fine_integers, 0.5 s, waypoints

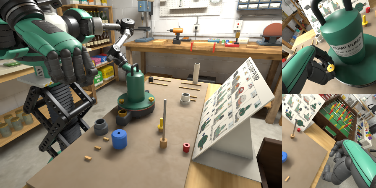R 536 -360 1124, 0 1 -100, 100 7 0, 14, tips 18 26 107, 17 68 108, 7 43 74, -10 41 66, -22 39 60. L 436 114 911, 12 -13 -99, -97 -21 -9, 16, tips 15 -29 124, 24 -60 126, 6 -60 125, -10 -40 62, -21 -40 56. Base. Camera 793 -582 1254, -38 82 -43, 91 41 -3
53566,-35985,112399,-21360,-22941,-57,1405,1760,2642,10661,1746,6767,10794,651,4327,7449,-998,4058,6595,-2171,3866,5966,43560,11410,91122,24051,-19639,2645,1591,1499,-2897,12426,2437,-6009,12588,572,-5966,12477,-953,-4037,6187,-2096,-4009,5581,0,0,0

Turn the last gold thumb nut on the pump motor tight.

53552,-36000,112401,-21362,-22943,-56,1433,1758,2650,10659,1764,6746,10789,654,4331,7373,-1005,4036,6552,-2150,3861,5966,43566,11364,91150,19401,-23778,2528,138,1773,-5969,11230,2098,-4184,11860,559,-4780,11927,-999,-4087,5772,-2075,-4057,5253,18,-52,-2
